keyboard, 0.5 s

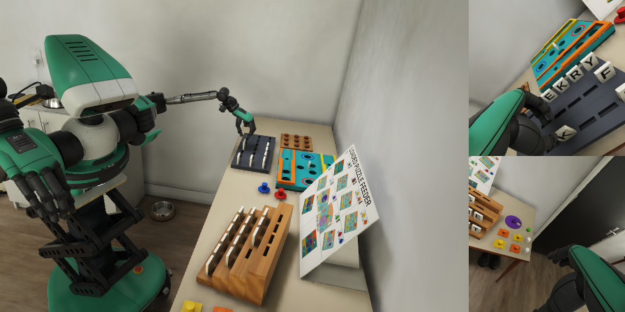R -328 388 492, 0 100 0, 86 0 -51, 96, tips 15 -12 123, 21 106 124, 4 106 125, -13 107 122, -28 104 102. L 98 657 1409, 9 99 7, -98 7 20, 20, tips 15 -30 124, 24 -64 126, 6 -64 125, -10 -40 66, -22 -39 59. Base. Camera 755, 3 48 87, 100 -7 0

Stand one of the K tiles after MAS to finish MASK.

L> f7 w1
